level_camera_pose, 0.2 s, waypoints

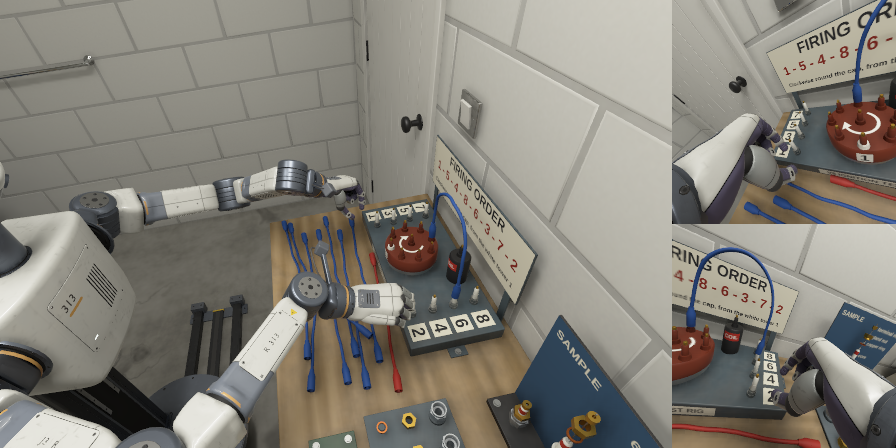R 70 630 429, 43 86 28, 90 -40 -16, 13, tips 15 27 124, 15 66 125, 6 44 74, -10 40 66, -21 39 59. L -7 612 728, 30 95 -2, -69 21 -69, 13, tips 15 -27 124, 15 -67 126, 7 -44 74, -10 -40 66, -22 -39 60. Base. Camera 1580, -7 67 74, 100 10 0
R518657357543586528590460484013t500500500i500500500m500500500r500500500l500500500 L498653432530595498431521431013t500500500i500500500m500500500r500500500l500500500 B500500500

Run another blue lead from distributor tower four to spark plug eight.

R508661359538592504591462517013l501499500 L477658441512597519419520445014l500500499
